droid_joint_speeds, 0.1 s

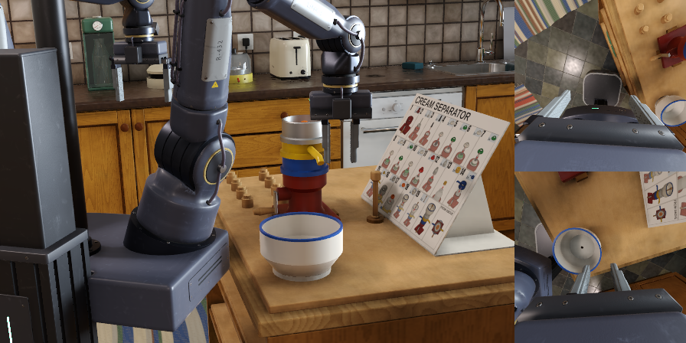R joints 22 -15 -16 118 -22 65 -45, 226 -425 1023, 0 0 -100, 26 -97 0, 38. L joints -36 18 1 95 -17 80 42, 374 50 1107, 0 0 -100, 0 -100 0, 110. Torso joints 511. Base. Camera -998 -660 1328, 92 30 -26, 30 -95 -4

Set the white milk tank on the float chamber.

[0.10, 0.49, -0.29, 0.37, -0.01, -0.92, -0.09, 0.66, 0.00, 0.00, 0.00, 0.00, 0.00, 0.00, 0.00, 0.00, 0.000, 0.000, 0.000, 0.00]
